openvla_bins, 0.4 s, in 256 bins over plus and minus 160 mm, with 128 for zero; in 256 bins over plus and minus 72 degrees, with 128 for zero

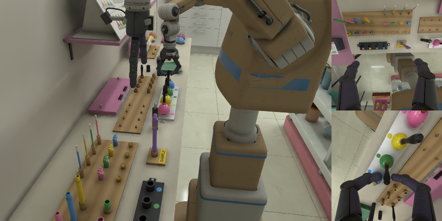R 13 -173 1339, -3 86 52, -92 18 -35, 18, tips 0 -18 130, 0 17 131. L -68 -105 684, -3 85 52, 10 -51 85, 126, tips 0 75 146, 0 -74 147. Base. Camera 677, 3 -85 -52

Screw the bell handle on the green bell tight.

128 128 128 130 55 84 38 128 128 128 128 128 128 128 128 128 128 128 128 255 128 128 128 128 128 128 128 128 128
